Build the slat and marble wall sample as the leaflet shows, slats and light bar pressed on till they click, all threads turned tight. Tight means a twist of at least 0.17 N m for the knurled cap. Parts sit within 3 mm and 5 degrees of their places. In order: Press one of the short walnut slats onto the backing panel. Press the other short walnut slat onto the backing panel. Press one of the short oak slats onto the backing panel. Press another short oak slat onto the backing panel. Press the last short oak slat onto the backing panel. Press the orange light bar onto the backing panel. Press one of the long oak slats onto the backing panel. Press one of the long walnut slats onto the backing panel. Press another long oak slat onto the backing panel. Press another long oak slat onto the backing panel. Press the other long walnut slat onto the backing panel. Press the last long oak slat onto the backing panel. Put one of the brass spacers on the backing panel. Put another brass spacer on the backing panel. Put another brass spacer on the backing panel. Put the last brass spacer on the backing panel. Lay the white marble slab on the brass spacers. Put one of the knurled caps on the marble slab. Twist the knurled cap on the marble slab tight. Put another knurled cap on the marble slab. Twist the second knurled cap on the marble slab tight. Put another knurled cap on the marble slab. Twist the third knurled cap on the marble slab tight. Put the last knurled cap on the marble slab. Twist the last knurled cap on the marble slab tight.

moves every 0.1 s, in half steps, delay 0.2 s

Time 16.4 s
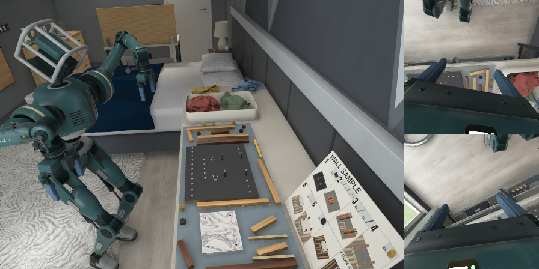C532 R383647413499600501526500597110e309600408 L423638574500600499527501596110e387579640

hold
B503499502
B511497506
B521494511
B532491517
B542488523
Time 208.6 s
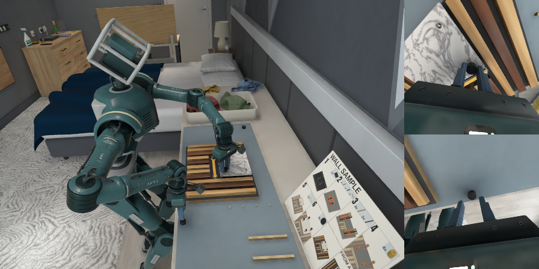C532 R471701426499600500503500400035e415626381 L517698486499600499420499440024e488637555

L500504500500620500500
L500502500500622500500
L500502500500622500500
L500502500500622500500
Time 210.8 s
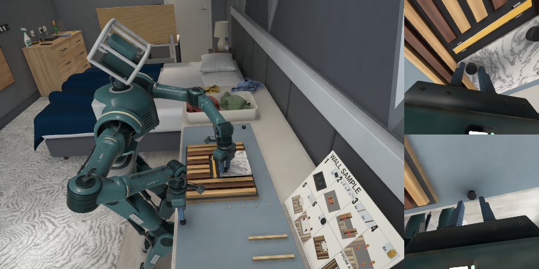C532 R471701426499600500503500400035e414626381 L517698486499600499559501581032e488635555

L500500500500378500500e499512502
L500500500500378500500
L500500500500378500500
L500500500500378500500
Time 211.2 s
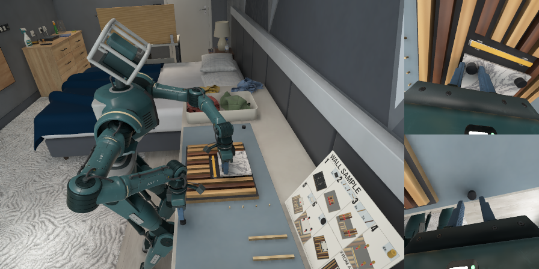C532 R471701426499600500503500400035e415626381 L517698486499600499475500597032e488636555

L500500500500380500500
L500500500500380500500
L500500500500378500500
L500500500500378500500
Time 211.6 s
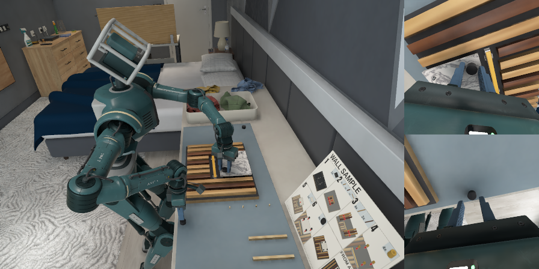C532 R471701426499600500503500400035e415626381 L517698486499600499409499540032e488637555

L500500500500378500500
L500500500500378500500
L500500500500380500500
L500500500501380498500
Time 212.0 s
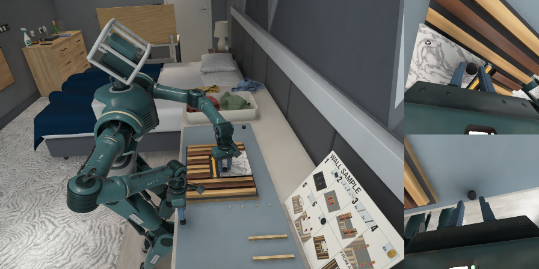C532 R471701426499600500503500400035e415626381 L517698486499600499411499453032e487637555

L500500500501378498500
L498500499500378500500
L500500500500380500500
L500500500500378500500
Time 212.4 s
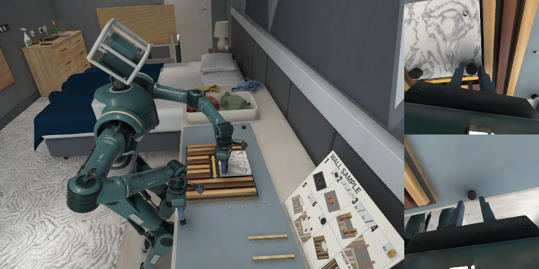C532 R471701426499600500503500400035e415626381 L517698486500600499481499402032e487638555

L500500500500378500500
L500500500500378500500
L500502500500378500500
L500502500500380500500
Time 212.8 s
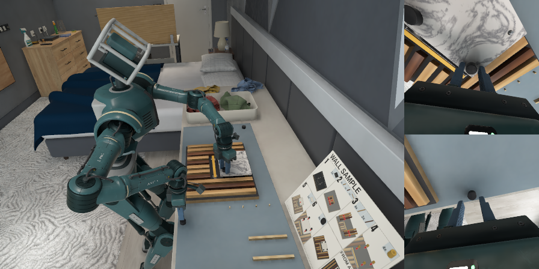C532 R471701426499600500503500400035e415626381 L517698486499600499564500423032e487639555

L500500500499388502468
L500498500500428500500
L500500500500472500500
hold
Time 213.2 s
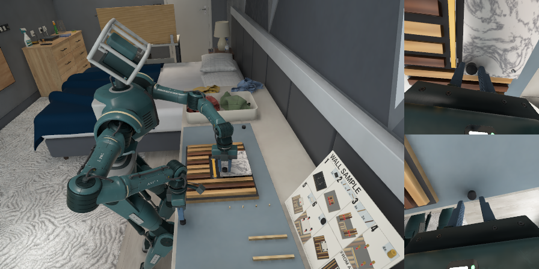C532 R471701426499600500503500400035e415626381 L517698486499600499600501500027e487640555

hold
hold
L500500500500550500500
L500500500500600500500
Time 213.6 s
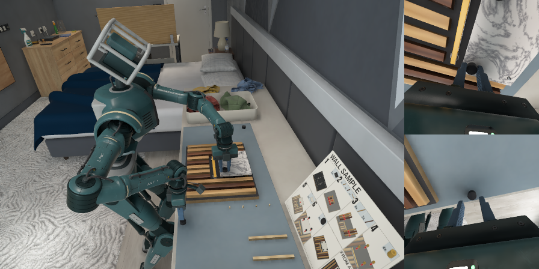C532 R471701426499600500503500400035e415626381 L517698486499600499599501513024e487640555

L500500500500620500500
L500500500500622500500
L500500500500622500500
L500500500500622500500
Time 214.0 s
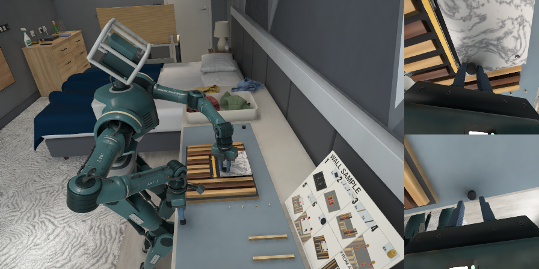C532 R471701426499600500503500400035e415626381 L517698486499600499584501447024e487639555

L500500500500622500500
L500500500500622500500
L500500500500622500500
L500500500500622500500
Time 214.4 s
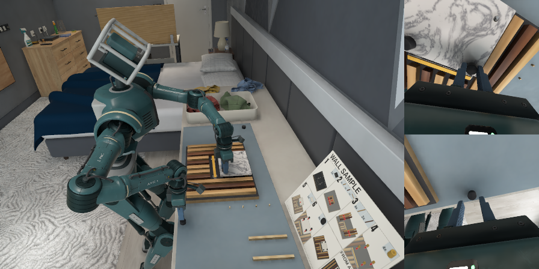C532 R471701426499600500503500400035e415626381 L517698486499600499511500401024e487638555

L500500500500622500500
L501500498500620500500
L501500498500622500500
L501500498500622500500
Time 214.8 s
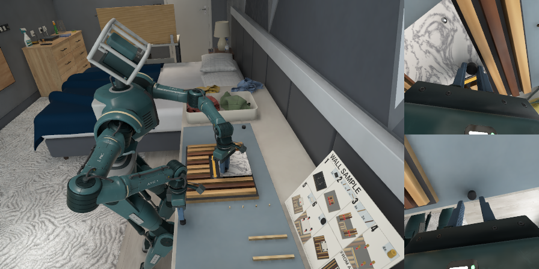C532 R471701426499600500503500400035e415626381 L517698486499600499429499430024e488637555

L500500500500622500500
L498500499500622500500
L498500499500620500500
L498500499500622500500
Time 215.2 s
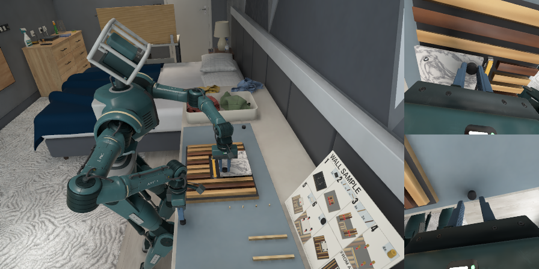C532 R471701426499600500503500400035e415626381 L517698486499600500401499512024e488636555

L498500499500622500500
L498500499499622502500
L498500499499622502500
L498500499500622500500
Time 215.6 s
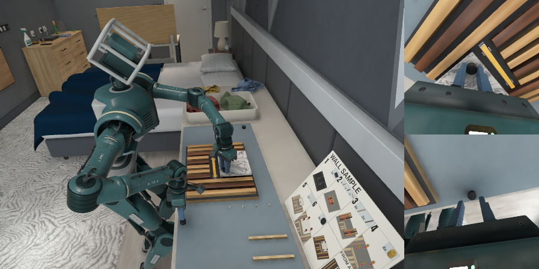C532 R471701426499600500503500400035e415626381 L517698486499600499447500585024e488636555

L498500499500622500500
L498500499500622500500
L498500499500622500500
L500500500500614500510
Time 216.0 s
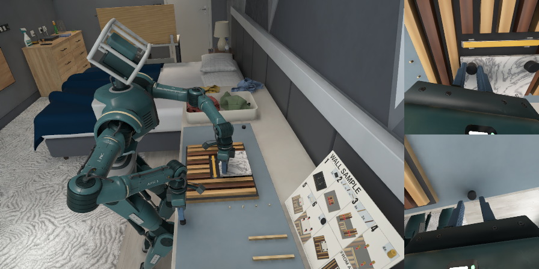C532 R471701426499600500503500400035e415626381 L517698486499600499533501594024e488635555

L499500502500572500508
hold
hold
hold
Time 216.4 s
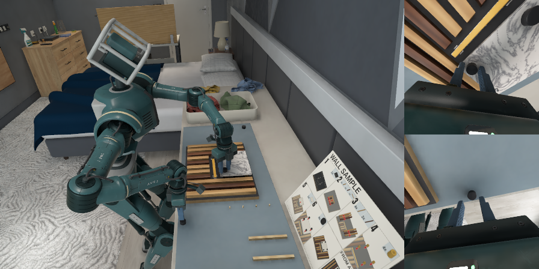C532 R471701426499600500503500400035e415626381 L517698486499600499584501554032e488635555

hold
L500500500500450500500
L500500500500400500500
L500500500500380500500
L500500500500380500500e499512502
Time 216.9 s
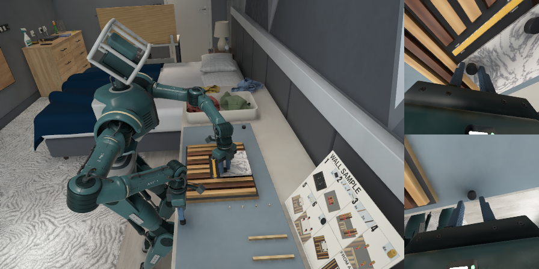C532 R471701426499600500503500400035e415626381 L517698486499600499568501573032e488635555

L501500498500378500500
L501502498500378500500
L500500500500378500500
L499500502500378500500
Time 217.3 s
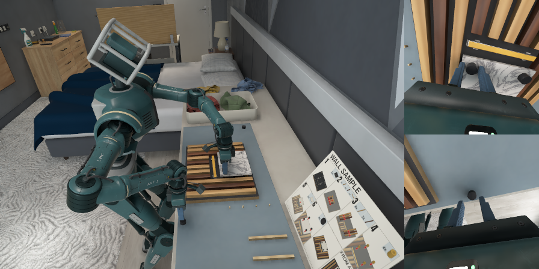C532 R471701426499600500503500400035e415625381 L517698486499600499486501599032e488636555

L500500500500378500500
L500500500500378500500
L500500500500380500500
L500500500500380500500
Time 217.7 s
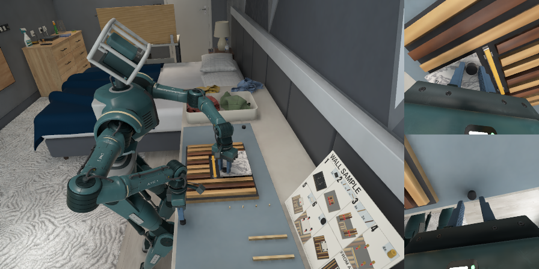C532 R471701426499600500503500400035e415625381 L517698486499600499414499550032e487637555

L500500500500380500500
L500500500500378500500
L500500500500378500500
L500500500500380500500
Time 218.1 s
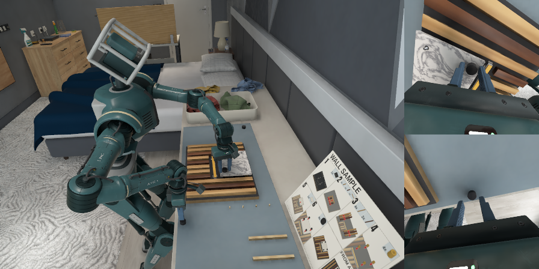C532 R471701426499600500503500400035e415625381 L517698486499600499406499465032e487637555

L500500500500378500500
L500500500501378498500
L500500500501380498500
L498500499500380500500
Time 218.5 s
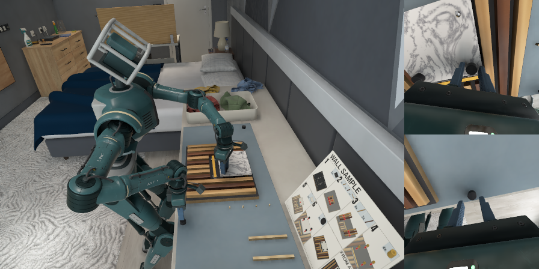C532 R471701426499600500503500400035e415625381 L517698486499600499470499405032e487638555

L500500500500378500500
L500500500500378500500
L500500500500380500500
L500500500500378500500
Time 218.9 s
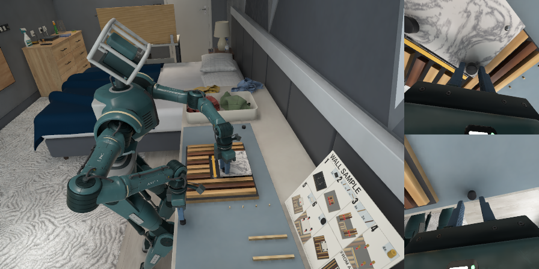C532 R471701426499600500503500400035e415625381 L517698486499600500555500417032e487639555

L500500500500378500500
L500500500500386500468
L500500500500430500500
L500500500500474500500
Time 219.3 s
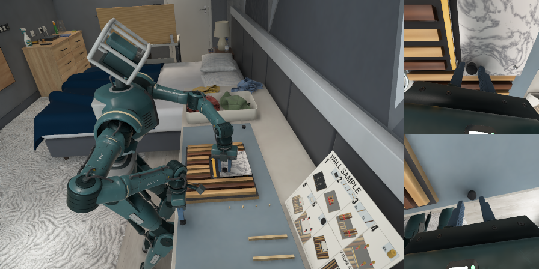C532 R471701426499600500503500400035e415625381 L517698486499600500600501491032e487640555

hold
hold
hold
L500500500500550500500
L500500500500600500500
